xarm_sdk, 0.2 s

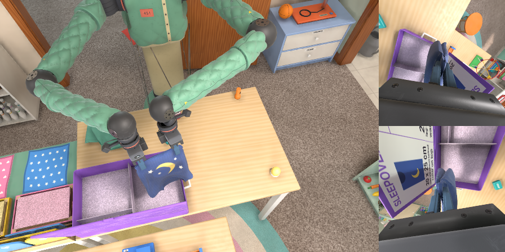R 958 -167 1149, 28 8 -96, -92 -26 -29, 7. L 926 -32 1149, 27 8 -96, 92 26 29, 8. Base. Camera 1376 -23 2048, -52 6 -85, 19 98 -5
right.set_servo_cartesian([958.0, -166.7, 1148.5, -163.2, 0.1, -74.1])
right.set_gripper_position(57)
left.set_servo_cartesian([925.8, -32.4, 1149.1, 163.4, -0.1, 106.0])
left.set_gripper_position(62)
base.move(0.0, 0.0, 0.0)

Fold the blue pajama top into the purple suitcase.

right.set_servo_cartesian([970.4, -189.9, 1146.9, -162.3, -0.2, -78.6])
right.set_gripper_position(44)
left.set_servo_cartesian([948.6, -52.3, 1147.8, 162.0, 0.3, 101.6])
left.set_gripper_position(31)
